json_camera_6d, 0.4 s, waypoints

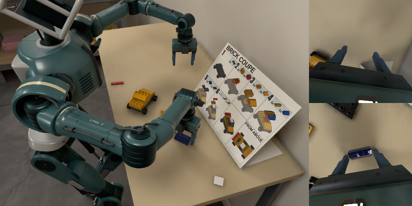R 113 136 992, 1 73 68, 84 37 -41, 74. L 139 -198 1212, 2 72 69, 100 -2 0, 78. Base. Camera 1661, -1 -73 -69
{"right": {"position": [0.113, 0.136, 0.992], "rotation": [0.548, -0.578, 0.605, 0.837, 0.368, -0.406], "gripper": 0.074}, "left": {"position": [0.139, -0.198, 1.212], "rotation": [-0.016, -0.693, 0.721, 1.000, -0.023, 0.001], "gripper": 0.078}, "base": [0.000, 0.000, 0.000]}

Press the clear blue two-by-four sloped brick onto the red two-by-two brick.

{"right": {"position": [0.113, 0.139, 0.995], "rotation": [0.548, -0.580, 0.603, 0.837, 0.367, -0.407], "gripper": 0.054}, "left": {"position": [0.139, -0.198, 1.212], "rotation": [-0.017, -0.693, 0.721, 1.000, -0.023, 0.001], "gripper": 0.078}, "base": [0.000, 0.000, 0.000]}
